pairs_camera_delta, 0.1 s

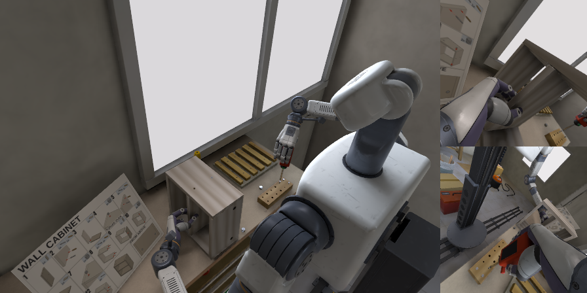R 282 49 1266, -6 82 56, -44 48 -76, 36, tips 8 18 123, 21 67 126, 4 70 127, -13 62 122, -27 86 110. L -101 253 1111, 72 -26 64, 67 51 -54, 10, tips 19 -34 124, 24 -59 126, 6 -59 125, -10 -43 56, -22 -42 51. Base. Camera 1031, 4 -77 -64

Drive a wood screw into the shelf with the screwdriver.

R: position x=+0 y=-11 z=-8 grip=-15 thumb thumb_x=+1 thumb_y=+34 thumb_z=-10 index index_x=-1 index_y=-21 index_z=-7 middle middle_x=+0 middle_y=-15 middle_z=-5 ring ring_x=+1 ring_y=-5 ring_z=-2 little little_x=+0 little_y=+0 little_z=+0 | L: position x=+0 y=+5 z=+3 rotation rx=-0.5 ry=+0.0 rz=+0.1 grip=-10 thumb thumb_x=-3 thumb_y=-23 thumb_z=-9 index index_x=-3 index_y=+16 index_z=-6 middle middle_x=-1 middle_y=+13 middle_z=-7 ring ring_x=+0 ring_y=+0 ring_z=+0 little little_x=+0 little_y=+0 little_z=+0 | base forward=+0 left=+0 turn_left=+0.0
